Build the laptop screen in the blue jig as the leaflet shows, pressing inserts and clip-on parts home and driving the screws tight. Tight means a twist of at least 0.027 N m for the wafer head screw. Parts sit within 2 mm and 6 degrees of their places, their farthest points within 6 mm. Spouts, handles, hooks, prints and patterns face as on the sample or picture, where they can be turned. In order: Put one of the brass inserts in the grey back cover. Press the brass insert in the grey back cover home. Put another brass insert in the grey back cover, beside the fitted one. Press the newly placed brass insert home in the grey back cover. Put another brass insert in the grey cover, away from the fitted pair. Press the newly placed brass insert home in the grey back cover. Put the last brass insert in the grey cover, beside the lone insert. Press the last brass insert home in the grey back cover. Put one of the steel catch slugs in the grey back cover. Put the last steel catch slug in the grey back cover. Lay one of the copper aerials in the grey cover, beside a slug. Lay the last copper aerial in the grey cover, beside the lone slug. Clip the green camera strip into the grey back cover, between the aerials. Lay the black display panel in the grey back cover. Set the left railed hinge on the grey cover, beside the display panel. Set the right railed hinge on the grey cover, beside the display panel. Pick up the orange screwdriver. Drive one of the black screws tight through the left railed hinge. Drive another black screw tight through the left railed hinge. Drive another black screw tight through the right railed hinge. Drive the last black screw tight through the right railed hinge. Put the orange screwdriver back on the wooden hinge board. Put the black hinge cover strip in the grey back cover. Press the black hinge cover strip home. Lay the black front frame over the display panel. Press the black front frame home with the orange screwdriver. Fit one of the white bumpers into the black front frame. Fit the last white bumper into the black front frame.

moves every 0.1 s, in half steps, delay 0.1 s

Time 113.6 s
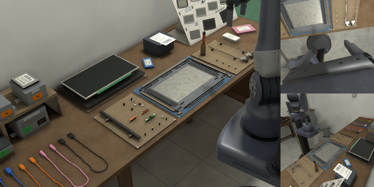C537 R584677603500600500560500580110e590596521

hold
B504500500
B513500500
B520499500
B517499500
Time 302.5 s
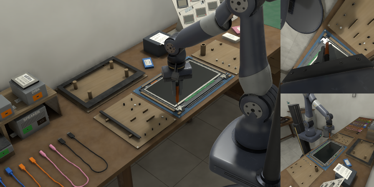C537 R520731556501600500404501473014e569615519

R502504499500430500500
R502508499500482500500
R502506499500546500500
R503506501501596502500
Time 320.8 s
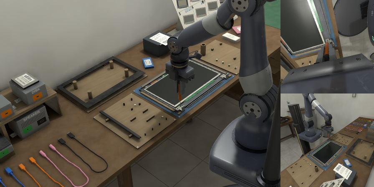C537 R523731559501600501560500420013e570615519

R500504500500622500500
R500504500500622500500
R500504500500614500500
R502504499501572502500
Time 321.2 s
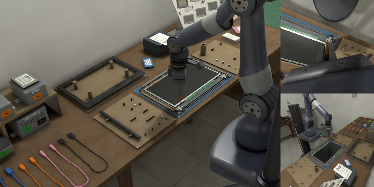C537 R523731559501600500476500403013e570615520

R502504499501526502500
hold
hold
R500500500
R500496500498492501500
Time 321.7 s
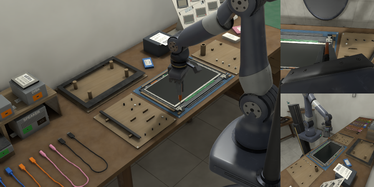C537 R523731559501600500456501410013e570615519

R500494500498450501500
R501496502500406500500
R501498502502386499500
R502500499500382500500
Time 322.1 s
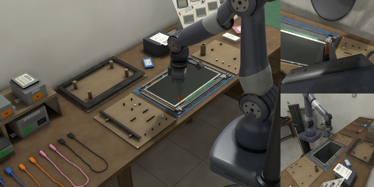C537 R523731559501600500490500400013e571615519

R502500499500380500500
R500500500500382500500
R500498500500382500500
R502498499500380500500
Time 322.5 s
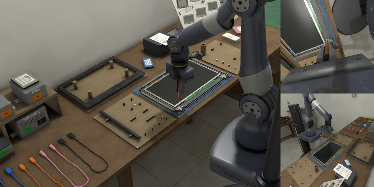C537 R523731559501600501571500430013e571615519

R502500499500380500500
R502500499500380500500
R503500501500380500500
R503500501500382500500
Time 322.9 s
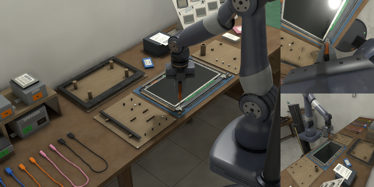C537 R523731559500600501599500512013e571614519

R502500499499380498500
R502500499502380499500
R501498502500380500500
R501498502500382500500
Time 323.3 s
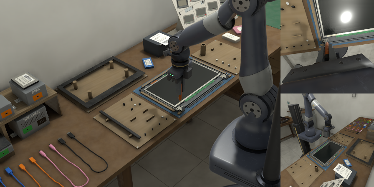C537 R523731559499600501552500585013e571614519

R501500502500380500500
R502500499500380500500
R500500500500382500500
R500498500500382500500
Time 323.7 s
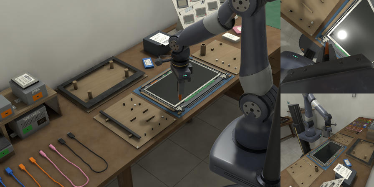C537 R523731559499600500466500594013e571615519

R501498502500382500500
R501498502500380500500
R500500500500380500500
R500500500501380502500
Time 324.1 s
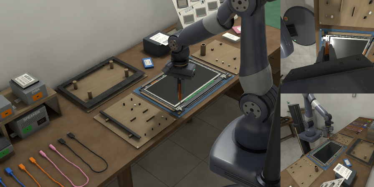C537 R523731559500600499405501533013e571615519

R500500500501380502500
R502500499500390500500
R502504499500430500500
R500508500500482500500
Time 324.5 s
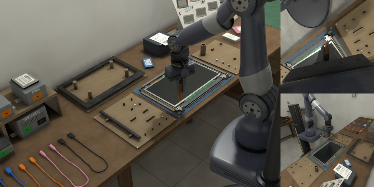C537 R523731559501600499414500448013e571615519

R500506500500546500500
R502506499500596500500
R503506501501618502500
R503504501500620500500
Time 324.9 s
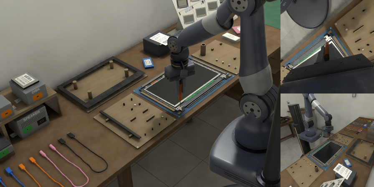C537 R523731559500600499404500471013e570615520

R502504499500622500500
R502504499500622500500
R502504499500622500500
R502504499500624500500
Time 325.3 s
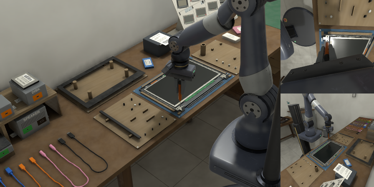C537 R523731559499600500417500555013e571615519

R502504499500622500500
R502504499498622501500
R502504499498622501500
R502504499500622500500
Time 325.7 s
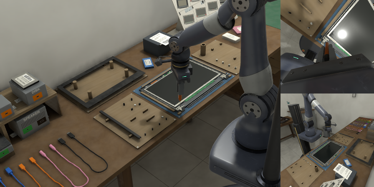C537 R523731559499600500491499600013e571615519

R502504499500622500500
R502504499498624501500
R502504499498622501500
R502504499500622500500
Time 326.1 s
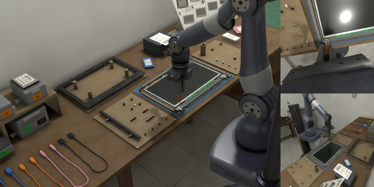C537 R523731559499600501573500568013e571615519

R502504499500622500500
R500504500498622501500
R500504500498622501500
R500504500500622500500
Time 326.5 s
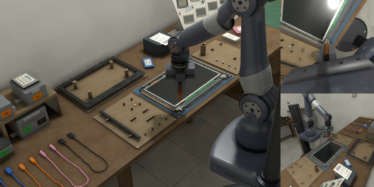C537 R523731559500600501599500486013e571615519

R502504499500622500500
R502504499501622502500
R500504500501622502500
R500504500500622500500
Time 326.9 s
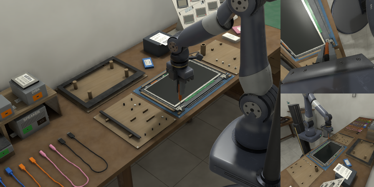C537 R523731559501600501551500414013e570615519

R500504500498622501500
R500504500501614502500
R500504500500572500500
hold
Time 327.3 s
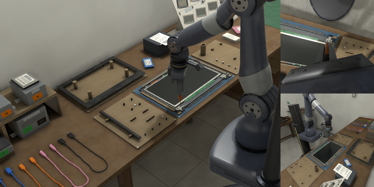C537 R523731559501600500466501406013e570615520

hold
R502504499501502502500
hold
hold
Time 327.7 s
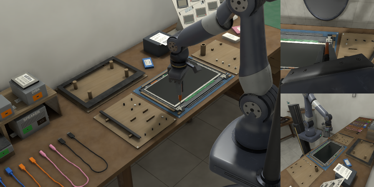C537 R523731559501600500456501410013e570615520

R500500500
R501496502498494501500
R500494500500452500500
R500496500500406500500
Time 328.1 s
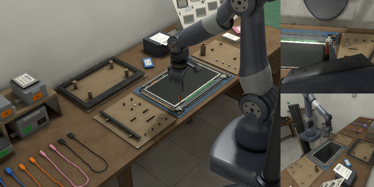C537 R523731559501600500458500409013e570615519

R500498500500386500500
R500500500500384500500
R502500499500380500500
R502500499500382500500
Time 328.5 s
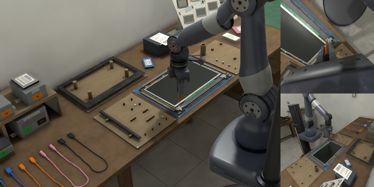C537 R523731559501600501534500406013e571615519

R502498499500380500500
R502498499500380500500
R503500501500380500500
R503500501500380500500
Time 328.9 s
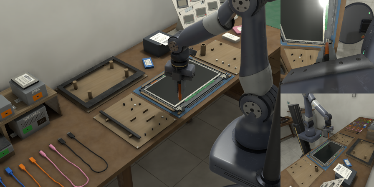C537 R523731559500600501595500468013e571615519

R502500499499380498500
R502500499500380500500
R501500502500380500500
R501498502500382500500
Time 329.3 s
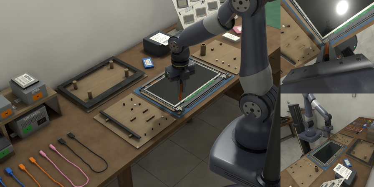C537 R523731559500600501584500554013e571615519

R500498500500382500500
R502500499500382500500
R503500501502382499500
R501500502500380500500
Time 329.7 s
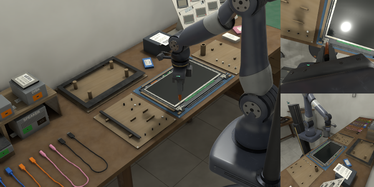C537 R523731559499600500511500599013e571615519

R500498500500380500500
R500500500500380500500
R500500500500380500500
R501498502500382500500
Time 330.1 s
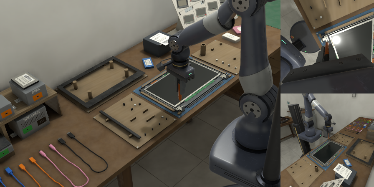C537 R523731559500600499428500570013e571615519

R501498502500380500500
R500500500500382500500
R500500500500380500500
R500500500501388502500
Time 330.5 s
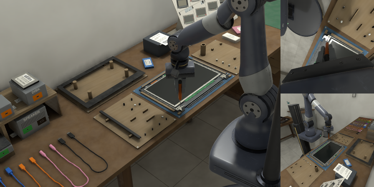C537 R523731559501600499401501488013e570615519

R502504499501428502500
R502508499500484500500
R502506499500546500500
R502502499500594500500
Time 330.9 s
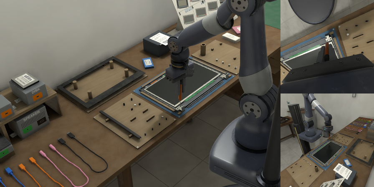C537 R523732559501600500419500441013e570615520

R502502499498616501500
R502502499498622501500
R502502499500622500500
R502502499500622500500
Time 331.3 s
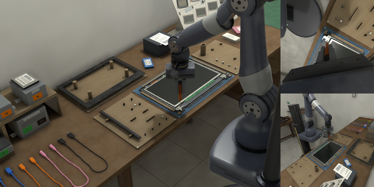C537 R523732559500600499401500514013e570615520

R502502499498622501500
R502502499498622501500
R502502499500622500500
R502502499500622500500
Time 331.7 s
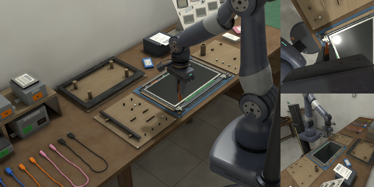C537 R523732559499600500449500586013e571615519

R502502499498622501500
R502502499498622501500
R500502500500624500500
R500502500500622500500
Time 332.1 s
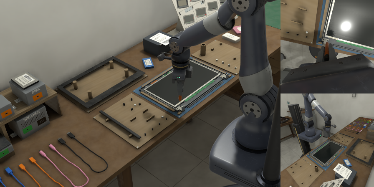C537 R524732559499600501536500593013e571615519

R500502500500622500500
R502502499500622500500
R502502499501622502500
R502502499501620502500
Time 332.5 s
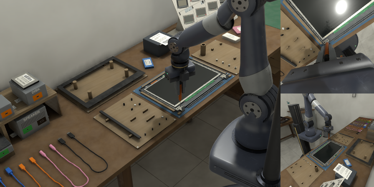C537 R523732559500600501595499530013e570615519

R500502500498622501500
R500502500498620501500
R500502500500622500500
R500502500500622500500
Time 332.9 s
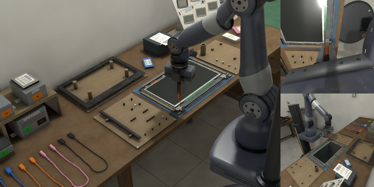C537 R523732559501600501583500444013e570615519

R502502499500622500500
R503502501501620502500
R503502501500620500500
R501502502500614500500
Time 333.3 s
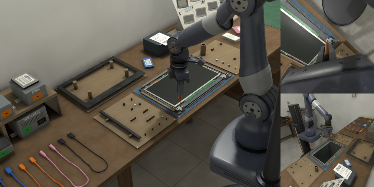C537 R523732559501600500509500400013e570615520

R500502500500572500500
R502502499500526500500
hold
hold
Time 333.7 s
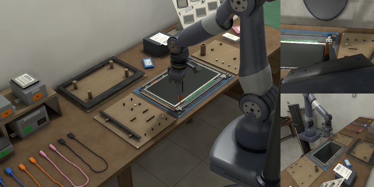C537 R523732559501600500456500410013e570615520

R500498500
R500494500500492500500
R500492500500452500500
R502496499500406500500
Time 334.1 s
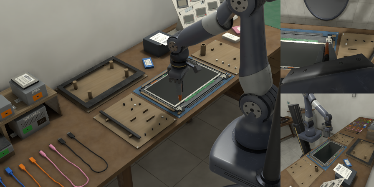C537 R523731559501600500462500408013e570615520

R502498499500384500500
R500500500500382500500
R501500502500380500500
R503500501500380500500
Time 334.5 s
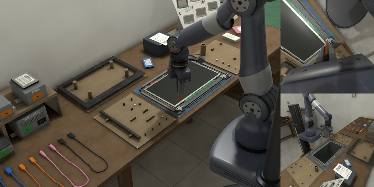C537 R523731559501600501544500410013e571615519

R502498499500380500500
R502498499500380500500
R502500499500380500500
R502500499500382500500
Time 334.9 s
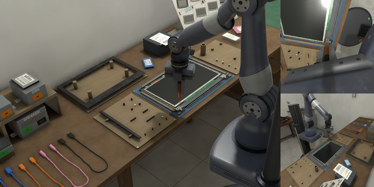C537 R523731559500600501598500479013e571615519

R502500499499382498500
R503498501499380498500
R501498502500380500500
R501500502500380500500
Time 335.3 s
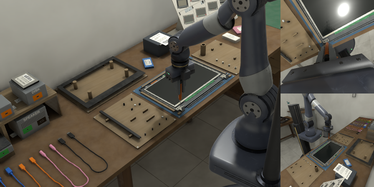C537 R523731559500600501578500563013e571615519

R502500499500380500500
R502500499500380500500
R500498500500380500500
R501500502500380500500
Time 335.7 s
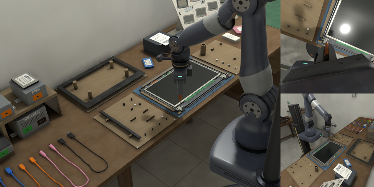C537 R523731559499600500499500600013e571615519

R501500502500380500500
R501500502500380500500
R500498500500380500500
R500498500500382500500
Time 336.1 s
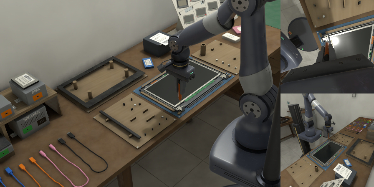C537 R523731559500600499421500561013e571615519

R500498500500382500500
R500500500500380500500
R500500500501380502500
R500500500501388502500
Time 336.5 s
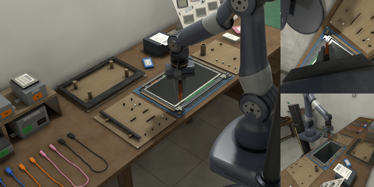C537 R523731559501600499403500477013e570615519

R502504499500432500500
R502508499500484500500
R503506501500546500500
R503502501500594500500
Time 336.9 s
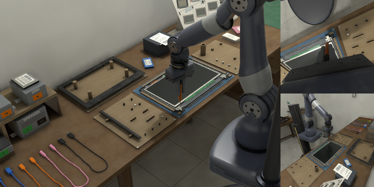C537 R523732559500600500417500445013e570615520

R503502501500614500500
R502502499500622500500
R502502499500620500500
R502502499500620500500
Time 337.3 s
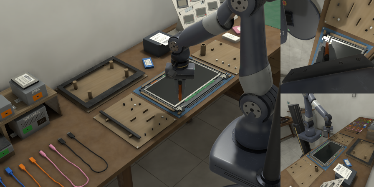C537 R523732559499600500403500525013e570615520

R502502499498622501500
R502502499498622501500
R502502499500622500500
R502502499500620500500
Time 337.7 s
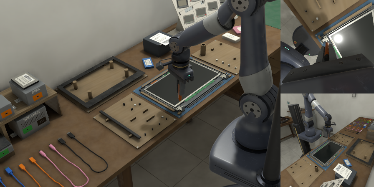C537 R523732559499600500459499591013e571615519

R502502499498622501500
R502502499498620501500
R502502499498622501500
R502502499498622501500
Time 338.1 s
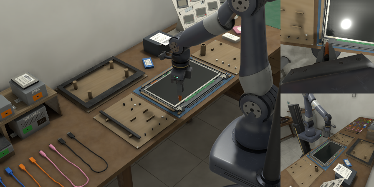C537 R523732559499600501546499589013e571615519

R500502500498622501500
R499502498500622500500
R499502498500620500500
R500502500500622500500
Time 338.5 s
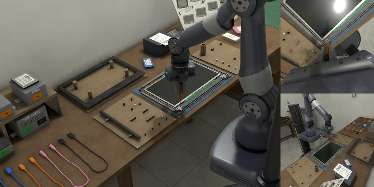C537 R523732559500600502598500520013e571615519

R500502500498622501500
R502502499501622502500
R502502499501622502500
R500502500500622500500
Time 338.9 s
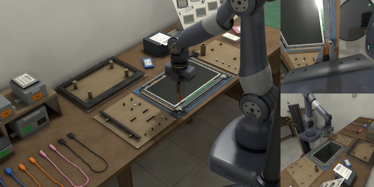C537 R523732559501600501576500435013e570615519

R500502500498620501500
R502502499500620500500
R503502501500622500500
R503502501500614500500
